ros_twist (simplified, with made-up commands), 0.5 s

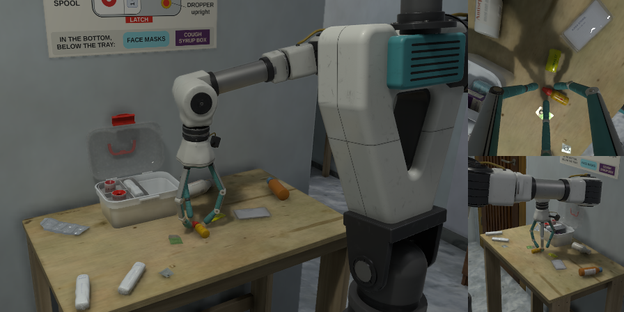R 492 79 24, 3 -1 -100, -100 7 -3, 39, tips 0 -26 200, 23 13 199, -23 13 199. Base. Camera -397 578 558, 78 -53 -35, -55 -83 3

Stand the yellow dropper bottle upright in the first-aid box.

twist: {linear: {x: 0.000, y: 0.001, z: -0.008}, angular: {x: 0.01, y: 0.00, z: 0.02}}
gripper: {position: 0.040}
thumb: {thumb_x: 0.000, thumb_y: 0.000, thumb_z: 0.000}
index: {index_x: 0.000, index_y: 0.000, index_z: 0.000}
middle: {middle_x: 0.000, middle_y: 0.000, middle_z: 0.000}
cmd_vel: {linear: {x: 0.000, y: 0.000}, angular: {z: 0.000}}
